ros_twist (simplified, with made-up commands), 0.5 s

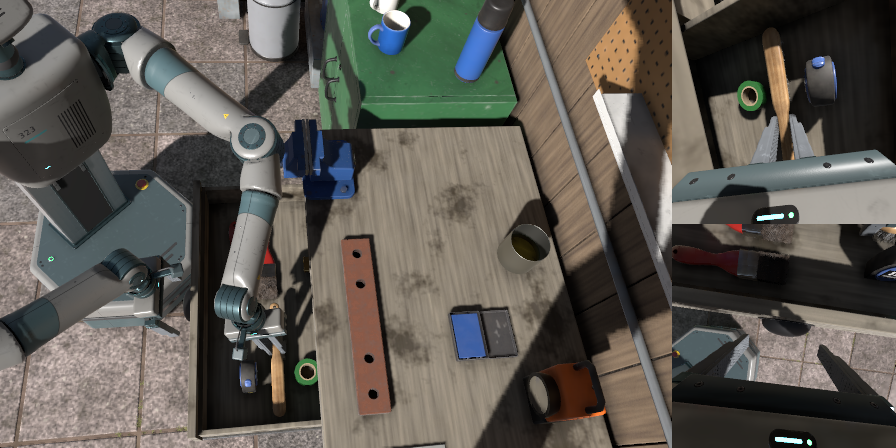R 522 -84 45, 15 15 -98, 71 -71 0, 128. L 778 2 36, 34 9 -94, -68 -67 -31, 21. Camera 966 -199 1326, -20 39 -90, 77 64 10

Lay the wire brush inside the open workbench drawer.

right_twist: {linear: {x: -0.001, y: -0.001, z: -0.001}, angular: {x: 0.00, y: 0.00, z: 0.00}}
right_gripper: {position: 0.128}
left_twist: {linear: {x: -0.001, y: 0.000, z: -0.002}, angular: {x: 0.00, y: 0.00, z: 0.00}}
left_gripper: {position: 0.011}
